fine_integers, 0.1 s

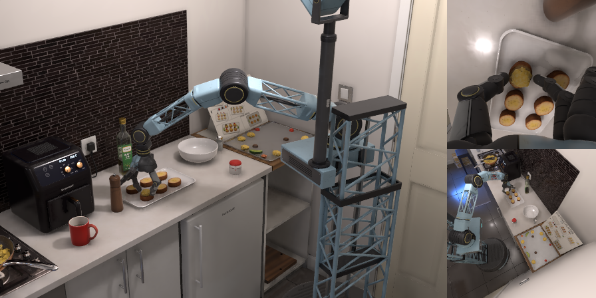R 480 750 56, 1 0 -100, 84 54 1, 49, tips 0 -37 176, 30 122 159, 0 35 178, -30 122 160. Camera -1778 1578 1354, 80 -43 -42, -48 -88 0
47986,74959,5557,15095,27498,104,4873,0,-3717,17614,3034,12248,15907,0,3486,17842,-3034,12180,15968

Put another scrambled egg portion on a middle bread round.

48228,74456,7730,15094,27499,111,5642,0,-4066,17614,3034,12454,15696,0,3826,17841,-3034,12422,15733
